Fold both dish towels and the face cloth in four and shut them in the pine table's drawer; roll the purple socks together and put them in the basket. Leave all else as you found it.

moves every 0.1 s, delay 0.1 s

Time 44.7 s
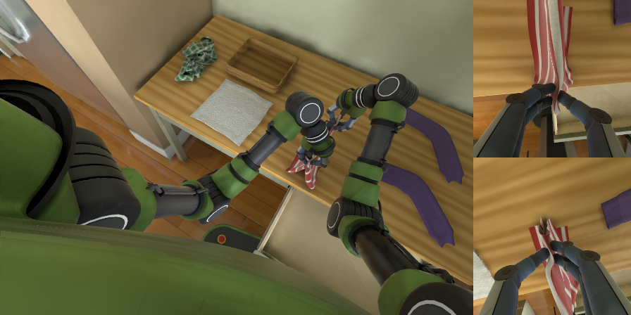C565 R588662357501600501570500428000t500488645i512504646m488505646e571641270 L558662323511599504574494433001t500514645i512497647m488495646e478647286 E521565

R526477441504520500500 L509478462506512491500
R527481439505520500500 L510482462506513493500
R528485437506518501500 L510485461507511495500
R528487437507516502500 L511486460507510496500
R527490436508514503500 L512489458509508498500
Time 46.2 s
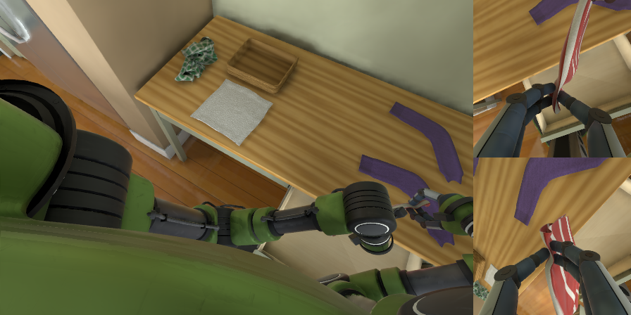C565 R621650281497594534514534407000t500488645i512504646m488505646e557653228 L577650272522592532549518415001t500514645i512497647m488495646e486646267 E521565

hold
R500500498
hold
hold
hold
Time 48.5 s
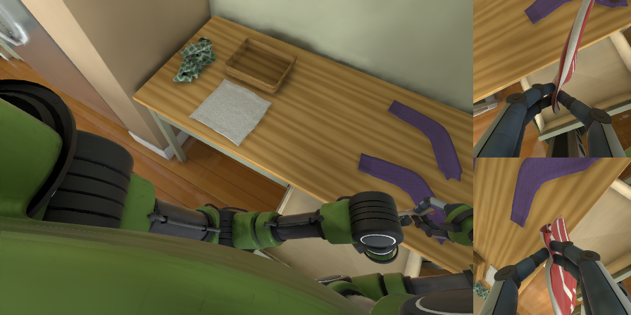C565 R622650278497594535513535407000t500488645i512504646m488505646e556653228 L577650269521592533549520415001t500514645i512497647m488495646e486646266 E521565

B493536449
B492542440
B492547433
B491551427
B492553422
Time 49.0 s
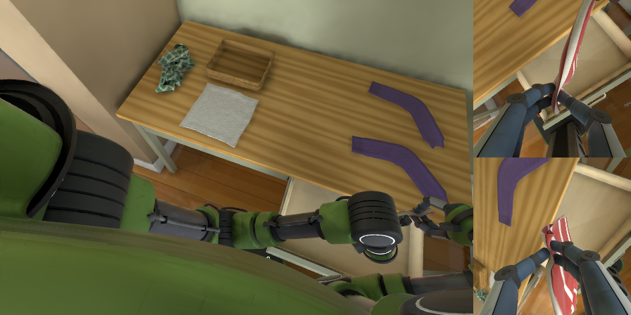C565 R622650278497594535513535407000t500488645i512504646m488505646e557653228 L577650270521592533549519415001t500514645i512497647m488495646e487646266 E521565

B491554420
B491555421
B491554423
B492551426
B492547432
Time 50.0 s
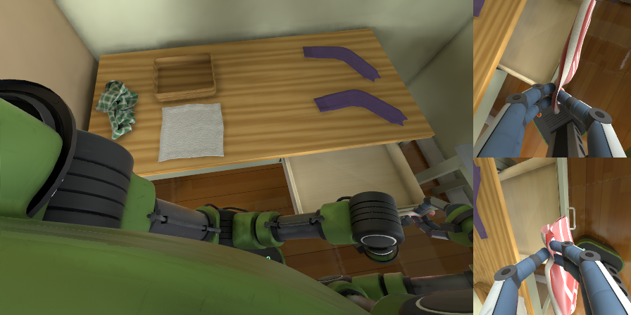C565 R623650277497594535513535407000t500488645i512504646m488505646e558653228 L578650269521592533549519415001t500514645i512497647m488496646e488646266 E521565

hold
hold
hold
hold
hold
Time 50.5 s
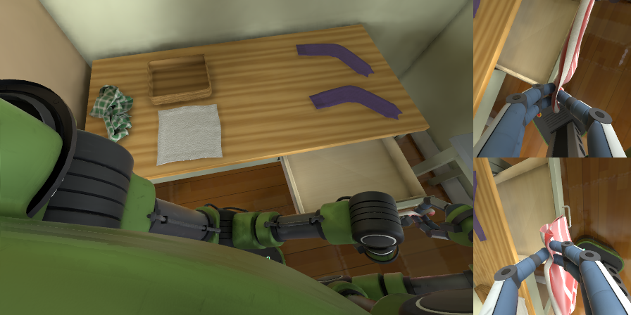C565 R623650277497594535513535407000t500488645i512504646m488505646e557653228 L578650269521592533549519415001t500514645i512497647m488496646e487646266 E521565

hold
hold
hold
hold
hold
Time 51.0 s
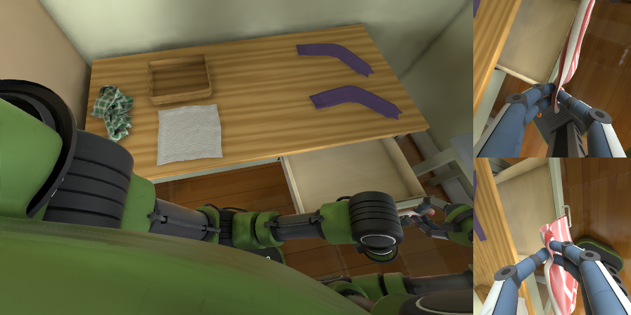C565 R623650278497594535513535407000t500488645i512504646m488505646e557653228 L578650269521592533549519415001t500514645i512497647m488496646e487646266 E521565

hold
hold
hold
hold
hold
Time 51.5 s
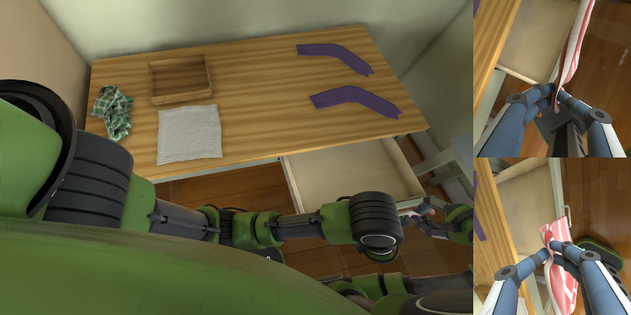C565 R623650278497594535513535407000t500488645i512504646m488505646e557653228 L578650269521592533549519415001t500514645i512497647m488496646e487646266 E521565

hold
R498505501 L499505501500502501500
R498512504500499500500 L498512504501503504500
R497524509500498500500 L497524508501506507500
R497534513499497500500 L497534512501508510500
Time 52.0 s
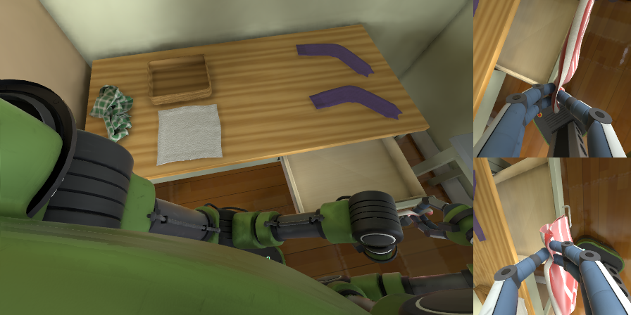C565 R622652278497594535513535407000t500488645i512504646m488505646e556653228 L578652270520592533547520414001t500514645i512497647m488496646e487646266 E521565

R496545517499497500500 L497545517501510513500
R495551522499497500500 L496551521501510514500
R493552528498498500500 L494551527500509513500
R492548533497499500500 L493548533499507511500
R491543540497499500500 L492543540498505508500
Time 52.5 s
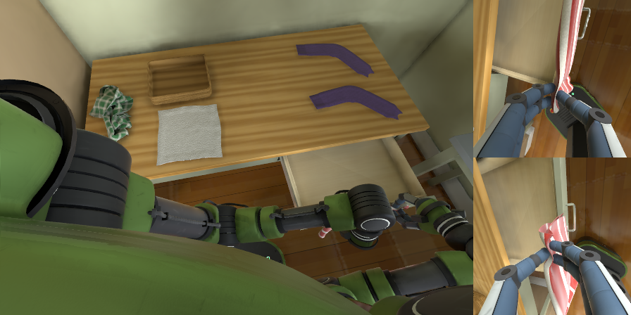C565 R621671286495594533517533407000t500488645i512504646m488505646e550653226 L576671278507594532531529409000t500514645i512497647m488495646e487646269 E521565

R490539545497500499500 L491540545497503506500
R490538547496500499500 L490538548496503504500
R489538548496500499500 L490539548496503504500
R490539548496500499500 L490540547496503503500
R490540547497500499500 L490541547496502502500
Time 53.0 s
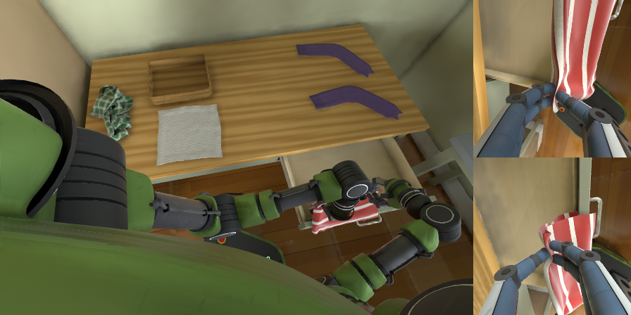C565 R617689305495596526518527405000t500488644i512504646m488505646e553653226 L573689297500596528523527406000t500514644i512497647m488495646e487646276 E521565

R490540547497500499500 L490540547496501502500
R490539547497500499500 L489539548496501501500
R490536547497500499500 L490536546496501501500
R491534544497500499500 L491535544497501500500
R491531540497500499500 L492532539497501500500
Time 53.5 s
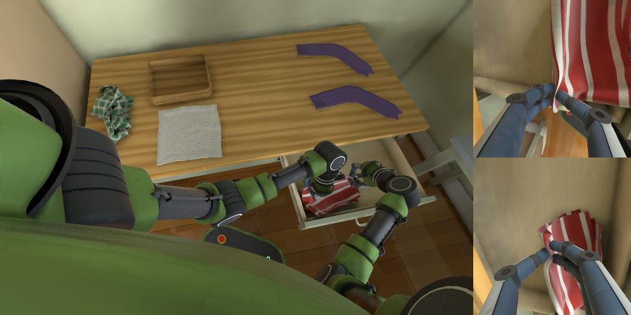C565 R613707325496598520519521404000t500488644i512504646m488505646e560653233 L569707317497598521520521404000t500514644i512497647m488496646e489643284 E521565

R492528535 L492529535497501500500
R493524529498500499500 L493524529497500500500
R494520523498501499500 L494520524497500499500
R496514517 L495514517
R497510511 L496510511
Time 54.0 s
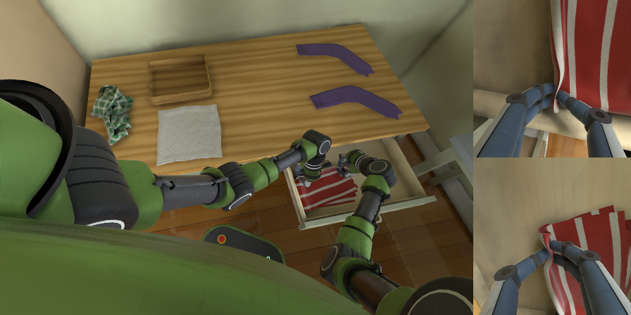C565 R610719340497599516519516403000t500488644i512504646m488505646e567651244 L566719331497599516519516403000t500514644i512497647m488496646e494638294 E521565

R498504506500500500500 L498504506
L498502502
hold
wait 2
R499498501t500525486i500482490m500481490 L499499500t500475486i500521488m500519489
R499497502t500508495i500499497m500499497 L499498502t500491495i500502496m500501497
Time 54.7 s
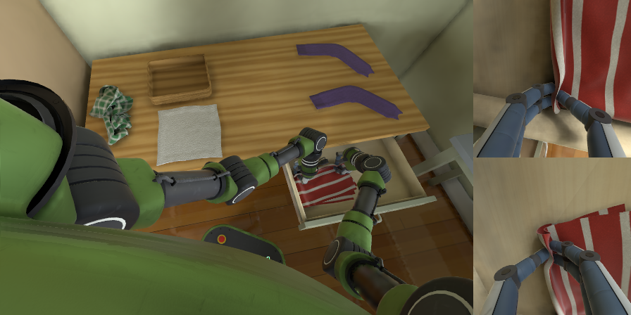C565 R610722343497599515518516403000t500488644i512504646m488505646e568650247 L565722335498599515519516403000t500514644i512497647m488496646e496636297 E521565

R499496503t500487500i500520500m500519500 L499497503t500511500i500480500m500481500
R499496503t500479501i500526501m500525501 L498495503t500519501i500473500m500474500
R499493503t500477502i500525501m500524501 L498492503t500522502i500473501m500475501
R498488503t500488501i500513500m500513501 L498488503t500512501i500486500m500486500
R498480503t500496500i500505500m500505500 L499481503t500504501m500495501
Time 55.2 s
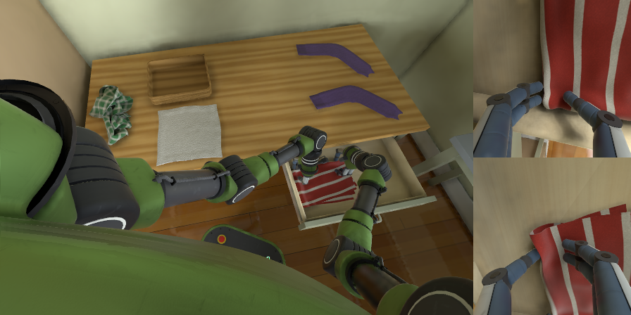C565 R609721344497599515518516403039t500471645i512527647m488527646e568650248 L565721336498599515519516403039t500529645i512473647m488473646e495636297 E521565

R498473502i500501500m500501500 L499473502m500499500
R499462502t500499500 L499464500t500499500
R499456500 L499458498
R500453496 L500455495
R500454492 L500455492
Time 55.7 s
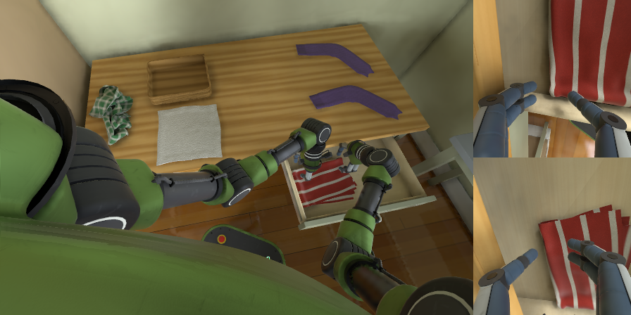C565 R609709345497599516518516403046t500468645i512532646m488532646e567650247 L565709337498599516519516403047t500533646i512468646m488468646e493638296 E521565

R500458491499499500500 L499458492499497500500
R498461492 L496461495499493499500
R496468495498498499500 L492468501499486499500
R493475498498497499500 L488475507499481498500
R490482501498495499500 L484482511498475497500
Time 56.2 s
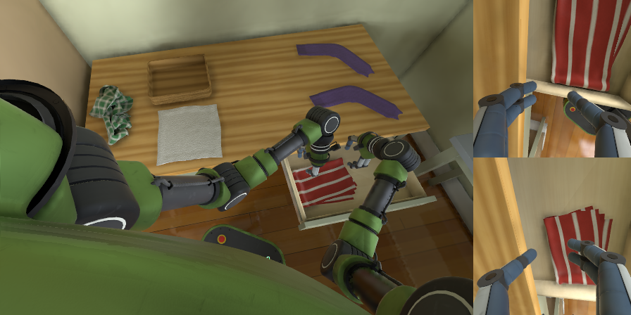C565 R609692342497599515519515403047t500467645i512532646m488532646e567651245 L564691335498599515526515405047t500533645i512468646m488468646e490640293 E521565

R489486503498495499500 L481486514498472496500
R488489503497495499500 L479488516498469496500
R488490503497495499500 L479488516498469496500
R488490503497494499500 L479489516498468496500
R488490503498494499500 L480490516498468497500
